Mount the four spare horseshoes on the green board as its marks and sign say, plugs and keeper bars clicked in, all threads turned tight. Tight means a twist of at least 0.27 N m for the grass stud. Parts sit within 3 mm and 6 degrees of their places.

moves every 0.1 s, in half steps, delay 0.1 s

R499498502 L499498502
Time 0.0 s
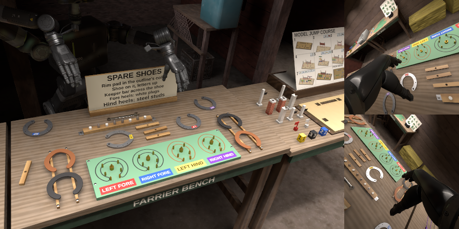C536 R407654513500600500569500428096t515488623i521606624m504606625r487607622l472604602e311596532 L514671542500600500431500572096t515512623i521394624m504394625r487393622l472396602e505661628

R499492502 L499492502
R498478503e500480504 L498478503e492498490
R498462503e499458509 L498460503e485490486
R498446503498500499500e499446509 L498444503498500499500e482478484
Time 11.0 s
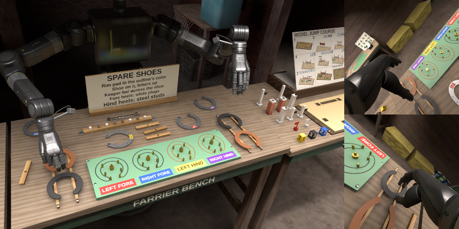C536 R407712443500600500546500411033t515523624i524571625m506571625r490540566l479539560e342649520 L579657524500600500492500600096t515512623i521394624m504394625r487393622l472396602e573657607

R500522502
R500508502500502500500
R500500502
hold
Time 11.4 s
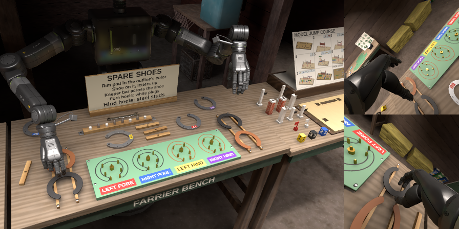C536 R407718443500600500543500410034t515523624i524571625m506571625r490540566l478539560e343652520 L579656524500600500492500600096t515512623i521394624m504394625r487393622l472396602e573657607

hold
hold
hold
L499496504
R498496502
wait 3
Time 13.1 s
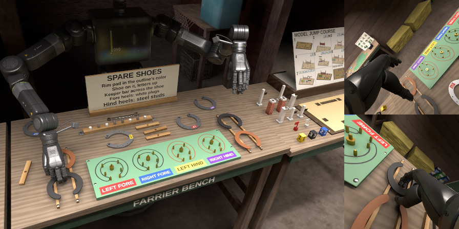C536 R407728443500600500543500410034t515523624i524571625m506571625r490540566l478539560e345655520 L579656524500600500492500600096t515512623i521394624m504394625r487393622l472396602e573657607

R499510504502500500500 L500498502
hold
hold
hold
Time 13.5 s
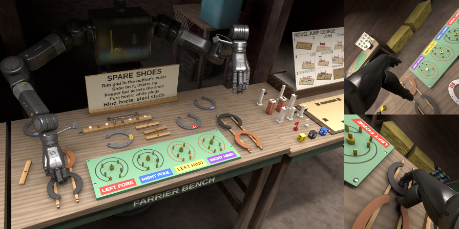C536 R407728443500600500543500410034t515522624i524571625m506571625r490540566l478539560e346655519 L579656524500600500492500600096t515512623i521394624m504394625r487393622l472396602e573657607

R497498503
R497490503t501501500
R498488502m501501500
hold
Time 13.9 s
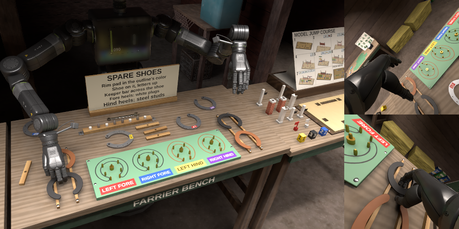C536 R407728443500600501543501410034t515522624i524571625m506571625r490540566l478539560e345655520 L579656524500600500492500600096t515512623i521394624m504394625r487393622l472396602e573657607

hold
hold
Rm499499500
Rt500505500i500495500m499495500
hold
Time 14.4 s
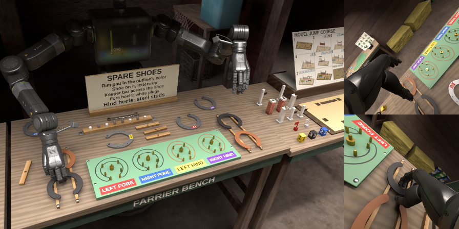C536 R407727443500600500543500410034t515523624i524571625m507572625r490540566l478539560e345654520 L579656524500600500492500600096t515512623i521394624m504394625r487393622l472396602e573657607

Ri500495500m500495500
Rt500504500i500495500m500495500
Ri500495500m500495500
Rt499504500i500495500m500495500
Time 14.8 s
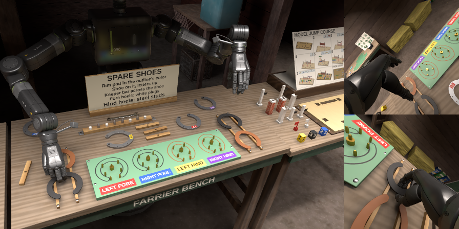C536 R407727443500600500543500410023t516528624i524565625m506566625r490540566l478539560e345654520 L579656524500600500492500600096t515512623i521394624m504394625r487393622l472396602e573657607

Rt499499500i500495500m500500499
Rt500504499i500498499m500498499
Rt501513497i499496498m500495498r500501498l501500498
Rt502520494i498493497m500491497r500500497
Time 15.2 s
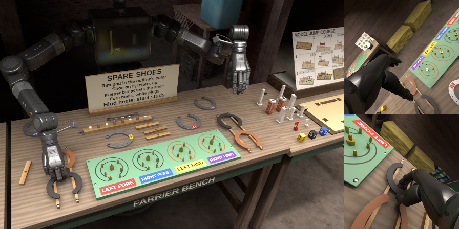C536 R407727443500600500543500410020t515527625i524561626m506564625r490540566l478539560e345654520 L579656524500600500492500600096t515512623i521394624m504394625r487393622l472396602e573657607

Rt502521493i498491497m500490496r500500497l501500497
Ri499490497m499490496r500500497
R500490502i499489497r500500497l501500497
R500480502r500500497
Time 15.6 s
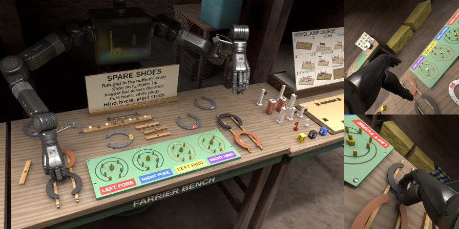C536 R407727443500600500543500410017t515531624i524562625m507563625r490540563l479539557e345654520 L579656524500600500492500600096t515512623i521394624m504394625r487393622l472396602e573657607

R502464502r500500497l500500498
R503446503r500500497l500500498
R516434510
R534428522r499501498l500501498
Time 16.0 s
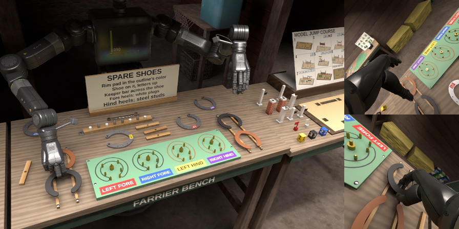C536 R407721443500600500543500410017t515531624i524562626m506562625r491540559l479539554e344652520 L579656524500600500492500600096t515512623i521394624m504394625r487393622l472396602e573657607

R565436539500502500500
R596452556
R620474570t502519494r500501499l500501499e543512471
R627492574500502500500e557520466
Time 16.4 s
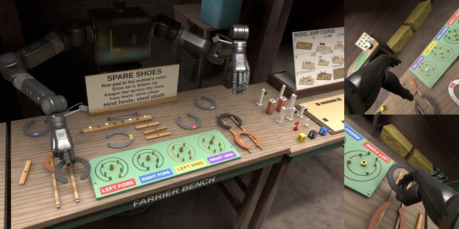C536 R419709450500600500542500409017t515531624i524562626m506562625r490541557l479540552e345650518 L579656524500600500492500600096t515512623i521394624m504394625r487393622l472396602e573657607

R618508567e565530467
R599522559r500501499l500501499e563534473
R572532545
R541538528
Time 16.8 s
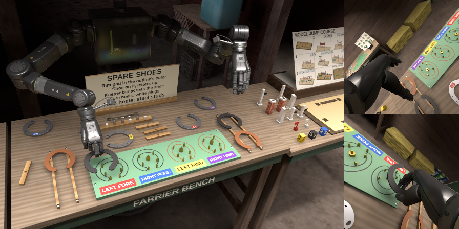C536 R442710463500600500541500409017t516531624i524562626m506562625r490541556l478541551e357656512 L579656524500600500492500600096t515512623i521394624m504394625r487393622l472396602e573657607

R519532515
R505518507
hold
hold
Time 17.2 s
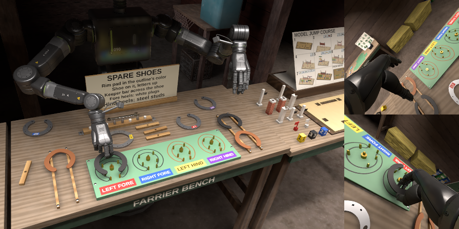C536 R448716467500600500541500409017t516531624i524562626m506562625r490542556l478542551e362660511 L579656524500600500492500600096t515512623i521394624m504394625r487393622l472396602e573657607

hold
hold
hold
R498498500
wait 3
R498508502497492495500
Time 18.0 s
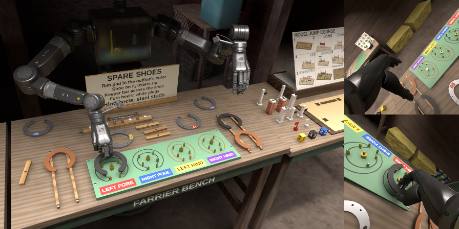C536 R448716467500600500541500409017t516531624i524562626m506562625r490542556l478542551e362660511 L579656524500600500492500600096t515512623i521394624m504394625r487393622l472396602e573657607

R496518501495486493500
R494528501497488495500
R496528499
R500524502
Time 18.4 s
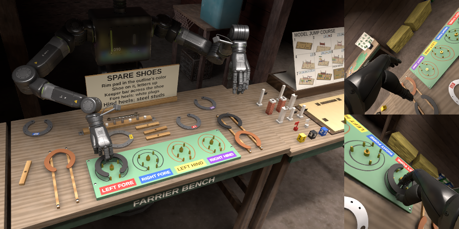C536 R448721467503600499547497412017t516531624i524562626m506562625r490542556l478542551e360661513 L579656524500600500492500600096t515512623i521394624m504394625r487393622l472396602e573657607

R500516502
R500506502
hold
hold
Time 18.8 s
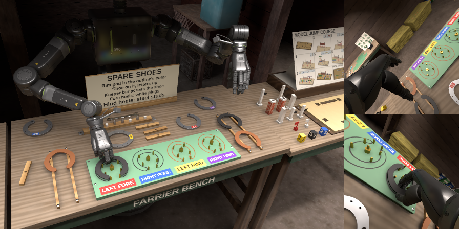C536 R448724467503600499547497412017t516531624i524562626m506562625r490542556l478542551e360662513 L579656524500600500492500600096t515512623i521394624m504394625r487393622l472396602e573657607

hold
Rt501514496i499491497m500493497r500501500
Rt500505499i499497499m500497499
Rt500499500i500501500m500501500r500499500
Rt500499500i500501500m500501500r500499500
R498500502t500498500i500502500m500502500
Rt500497500i500502500m500502500
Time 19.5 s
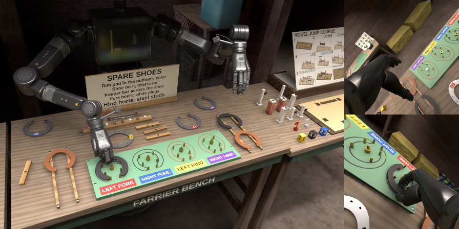C536 R448724467503600499547498412020t515529624i524564626m506564626r490542556l478542550e360663513 L579656524500600500492500600096t515512623i521394624m504394625r487393622l472396602e573657607

Rt500493500i500507499m500505499r500500501l500499501
Rt500490500i500507499m500506499r500499504l500499503
Rt500490500m500505500l501497504
Rt499492500i500502500r500499507l501498505
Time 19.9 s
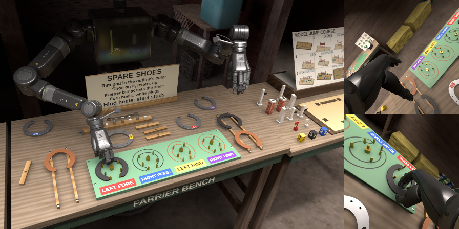C536 R448724467503600499547498412030t516525624i524570625m506569625r490541557l478541552e360663513 L579656524500600500492500600096t515512623i521394624m504394625r487393622l472396602e573657607

R498496502l500499503
R498486502l500500502
R498470500t499499501r500500502l500500502
R500448500t500504500r500500502
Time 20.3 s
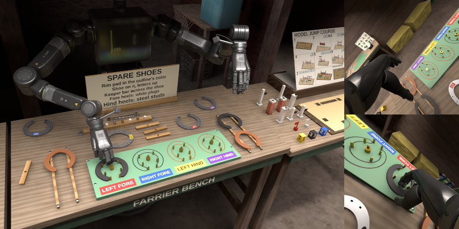C536 R448723467503600499547498412039t515517624i524572625m506571625r490540564l478539556e360662513 L579656524500600500492500600096t515512623i521394624m504394625r487393622l472396602e573657607

R500432500t500505500l501500502
R500418502e490462490
R498416502l500500501e494460488
R498442502l500500501
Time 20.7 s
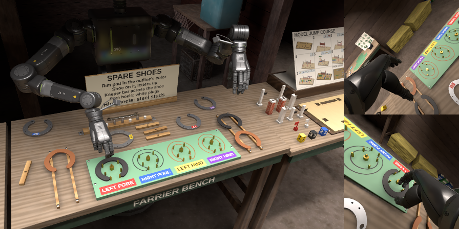C536 R448711467503600498547497412035t515521624i524572625m506571625r490540566l479539559e359657512 L579656524500600500492500600096t515512623i521394624m504394625r487393622l472396602e573657607

R500476502
hold
hold
R498498502
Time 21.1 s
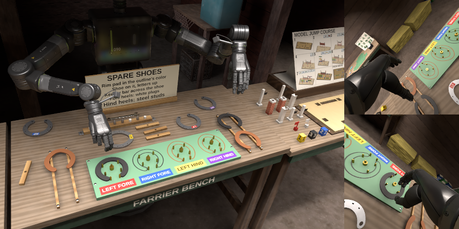C536 R448704467503600499547497412035t515522624i524572625m506571625r490540566l479539560e358654511 L579656524500600500492500600096t515512623i521394624m504394625r487393622l472396602e573657607

B497503500
B489511502
B480519503
B477520503
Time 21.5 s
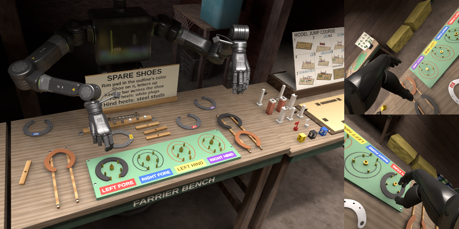C536 R449705468503600499547498412035t515522624i524572625m506571625r490540566l479539560e359654513 L580656525500600501492499600096t515512623i521394624m504394625r487393622l472396602e574657610

B484514502
hold
hold
hold
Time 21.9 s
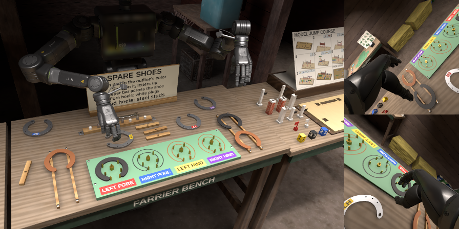C536 R454702481503600497548497412035t515522624i524572625m506571625r490540566l479539560e363654521 L585656540499600499491501600096t515512623i521394624m504394625r487393622l472396602e577657620

hold
hold
L505496515498500500500
hold
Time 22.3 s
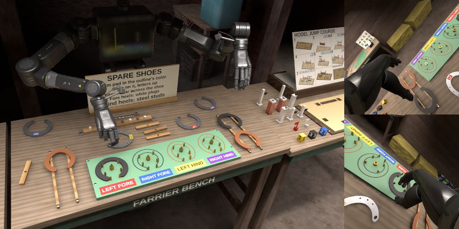C536 R452705476503600499548498412035t515522624i524572625m506571625r490540566l479539560e363654521 L583656534500600501491499600096t515512623i521394624m504394625r487393622l472396602e576657619

hold
hold
L497498497
hold
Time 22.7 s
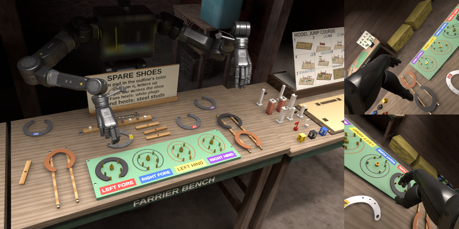C536 R453704478503600499548497412035t515522624i524572625m506571625r490540566l479539560e363654521 L584656536500600500492500600096t515512623i521394624m504394625r487393622l472396602e577657619

hold
Li501500500r500508501l500501501
Li502500500m501500500r500538496l502520507
L498498500i502500500m502500500r502562471l505552498
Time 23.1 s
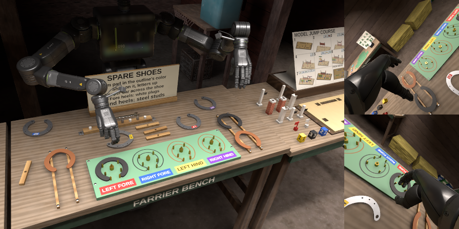C536 R453704477503600499548497412035t515522624i524572625m506571625r490540566l479539560e363654521 L584656536500600500492500600096t515512623i521394624m504394625r488395622l472396602e577657619

Lr502552451l507562471
Lr503525452l505539452
Ll502512463
Lr500500491l500499483
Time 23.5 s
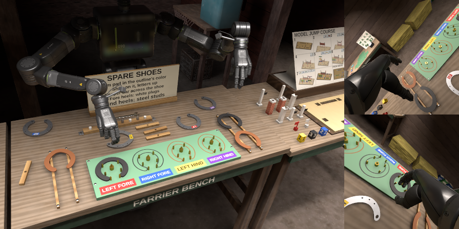C536 R453704477503600499548497412035t515522624i524572625m506571625r490540566l479539560e363654521 L584656535500600500492500600096t515512623i523394624m506394625r490460576l479462577e577657619

Lr500500498
R498488501 L501504502t500495501i500509501m500506500r500500499
R498474501500498500500 L506516499500498500500t500489501i500514501m500511500
R494450499500496500500 L511532498500496500500t500489501i501513500m500512500
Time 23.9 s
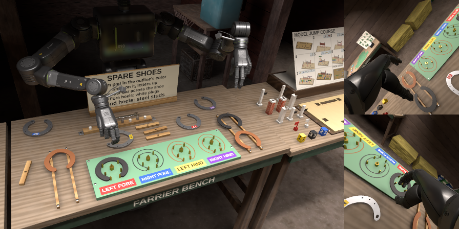C536 R453703477503600499548498412035t515522624i524572625m506571625r490540566l479539560e363654521 L584657535500600500492500600096t515511623i523397625m506395625r490460567l478461560e577657619

R491432496500494500500 L517546496500494500500t500487500i501511500m500512500
R479412491500492502500 L524558493500492500500t500488500i500512500m500512500
R464398486500488502500 L528572492500490500500t500487500i500513500m500512500
R450394476501484502500 L531580491500488500500t500488500i500512500m500512500
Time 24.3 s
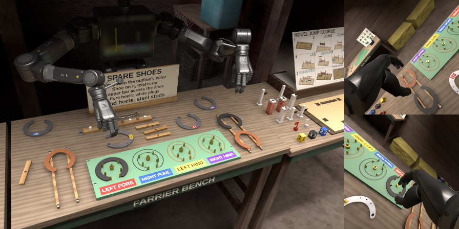C536 R451691476502600499551498414035t515522624i524572625m506571625r490540566l479539560e361649520 L587665534500600500488500599066t515495624i524415625m506412625r490460566l478461560e576660621

R435398469502482500500 L531580491500484500500t500489500i500505500m500512500
R424410464502482500500 L531580491499482498500t500491500i500505500m500505500
R416422462501482502500 L529580490499482498500t500498500m500505500
R417432460500484502500e469470519 L529582490500484500500t500497500i500503500
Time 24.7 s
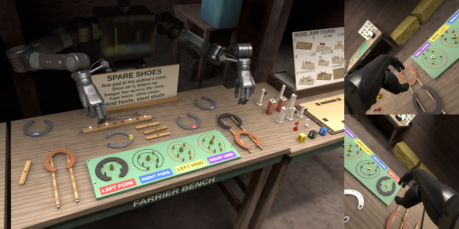C536 R439671470502600500561499421035t515522624i524572625m506571625r490540566l479539560e354640523 L594682532500600500478500598040t515481624i524426625m506425625r490460566l478461560e574666624

R421438461500486502500e476472515 L531584491500484500500t500496499i500502499m500503499l500500499
R432450468500490502500 L528584492498486500500t501482496i499509498m500509497r500499498l501500498
R446464475501492502500 L526588494500486498500t500497500i500501500m500502500r500499500l501500500
R466474486500496500500 L524578495500488498500t501489498i499505500m500506499r500499498l500500499
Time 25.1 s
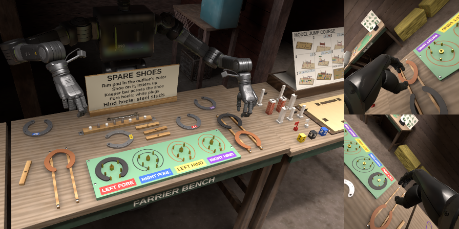C536 R424659463500600500568500427035t515522624i524572625m506571625r490540566l479539560e348635526 L600699530499600500467500595028t515474623i524431624m506430624r490460566l479461559e571672624

R483488494 L517574496500490500500t499509502i500495501m501496502r500500501l500500501
L511558498498494500500
L504544499498496500500m500495501
L502526500
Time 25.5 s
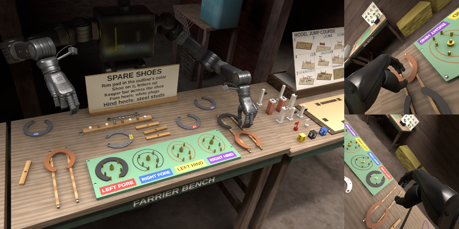C536 R419656460500600500570500428035t515522624i524572625m506571625r490540566l479539560e348634527 L604714529499600500461500592029t515475624i523430625m507430625r490460566l479461560e568677623

Lt500501500
hold
hold
hold
hold
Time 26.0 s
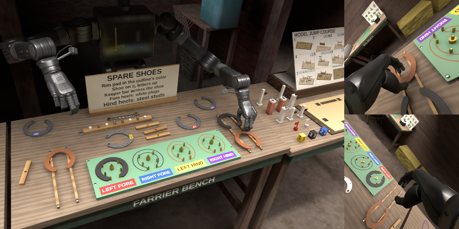C536 R419657460500600500570500428035t515522624i524572625m506571625r490540566l479539560e348634527 L604718529500600500460500592034t515478624i523429625m506428625r490460566l479461560e567678623

hold
R501498504
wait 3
L501506504
L501516506500498498500
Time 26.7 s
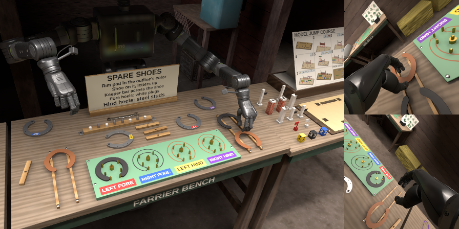C536 R419657461500600500570500428035t515522624i524572625m506571625r490540566l479539560e348634527 L604718529500600500460500592034t515478624i523429625m506428625r490460566l479461560e567678623

L500524508
L501524506
L501526506
L499526504
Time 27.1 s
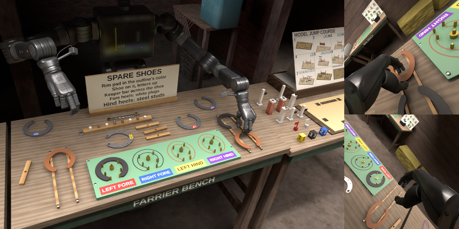C536 R419657461500600500570500428035t515522624i524572625m506571625r490540566l479539560e348634527 L605723530501600500459500591034t515478624i523429625m506428625r490460566l479461560e566680624

L500520502
L500512500
L500504502
hold
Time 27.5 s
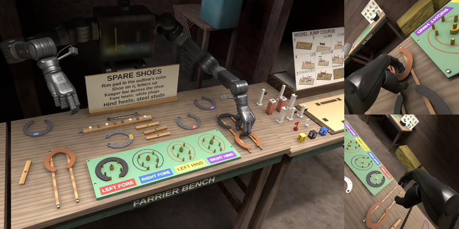C536 R419657461500600500570500428035t515522624i524572625m506571625r490540566l479539560e348634527 L605727530500600500459500591034t515478624i523429625m506428625r490460566l479461560e565681624

hold
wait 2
Lt500495500i500504500m500505500
hold
Lt500495500i500504500m500505500
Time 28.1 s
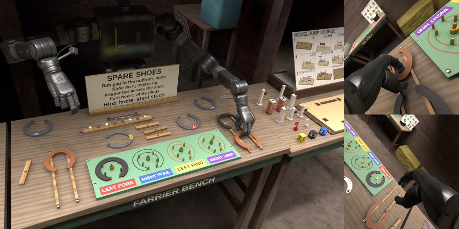C536 R419657461500600500570500428035t515522624i524572625m506571625r490540566l479539560e348634527 L604727530501600500459500591029t515475624i523431625m506431625r490460566l479461560e565681624

Lt500496500i500504500m500505500
Lt500496500i500504500m500505500
Lt500496500i500504500m500505500
Lt500499500i501500500m500501500
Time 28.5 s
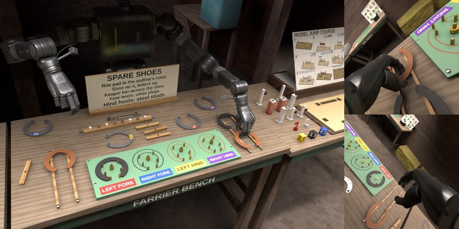C536 R419657461500600500570500428035t515522624i524572625m506571625r490540566l479539560e348634527 L604727530501600500459500591021t515472625i523435625m506436626r490460566l479461560e565681624

Lt501491497i500503499m500503498r500500499l500500499
Lt502483495i499506498m500507497r500500497l501500497
Lt502480493i498509497m500509496
Li499509497m499510496r500500497l501500497
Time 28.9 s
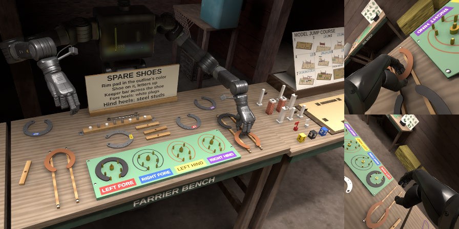C536 R419657461500600500570500428035t515522624i524572625m506571625r490540566l479539560e348634527 L604727530501600500459500591018t515469624i523436625m506436625r490460564l479461558e565681624

Li499510497r500500497l501500497
L500492502m499511496r500500497
L500484502i499509498r500500497l500500498
L500468502r500500497l500500498
L498452501
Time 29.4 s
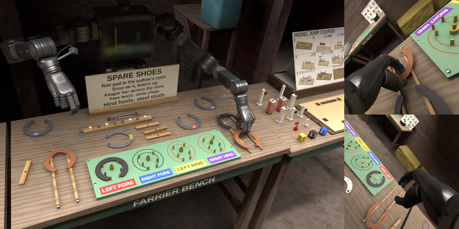C536 R419657461500600500570500428035t515522624i524572625m506571625r490540566l479539560e348634527 L604726530501600500459500591018t515469624i523436625m506437625r490460560l479461554e565681624

L492434498i499509497r500499498l500499498
L481422495
L453420489
L420426481t501482494r499499499l500499499
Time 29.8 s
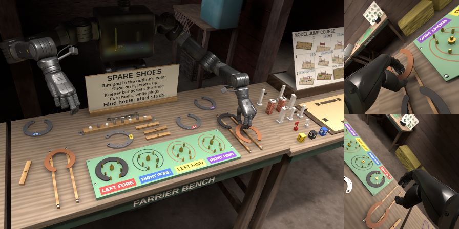C536 R419657461500600500570500428035t515522624i524572625m506571625r490540566l479539560e348634527 L603714529501600500459500591018t515469624i523436625m506437625r491459558l479460552e567678624

L393446473
L380470470
L374494469501498502500r500499499l500499500
L372512468
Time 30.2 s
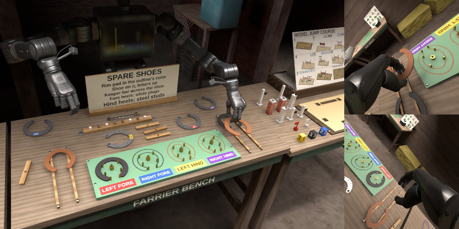C536 R419657461500600500570500428035t515522624i524572625m506571625r490540566l479539560e348634527 L584703524501600500459500591018t515469624i523437625m506437625r490458557l478459551e566679621

L385530473
L410546479
L443554489
L472552496
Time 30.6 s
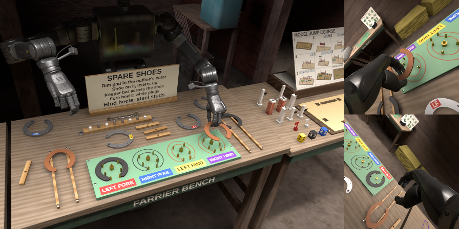C536 R419657460500600500570500428035t515522624i524572625m506571625r490540566l479539560e348634527 L561709518500600501458499591018t515469624i523437625m506437626r490458556l478458551e559685615

L490538500
L498518501
hold
hold
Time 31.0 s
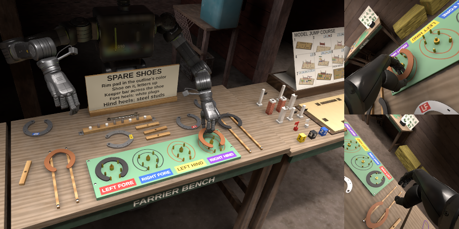C536 R419657461500600500570500428035t515522624i524572625m506571625r490540566l479539560e348634527 L557717517500600501458499591018t515469624i523437625m506437626r490458556l478458551e556689615

hold
hold
L501498502498500500500
L503498503
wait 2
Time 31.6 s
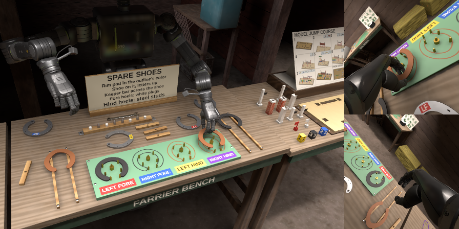C536 R419657461500600500570500428035t515522624i524572625m506571625r490540566l479539560e348634527 L557717517500600500458500591018t515469624i523437625m506437626r490458556l478458551e556689616

hold
L502504500497498495500
L502514500496496493500
L500524502495496495500
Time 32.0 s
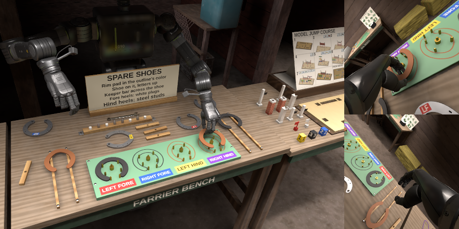C536 R419657461500600500570500428035t515522624i524572625m506571625r490540566l479539560e348634527 L558718517502600499458502591018t515469624i523437625m506437626r490458556l478458551e556689616

L500528502
L501524502
L501516502
L501508502
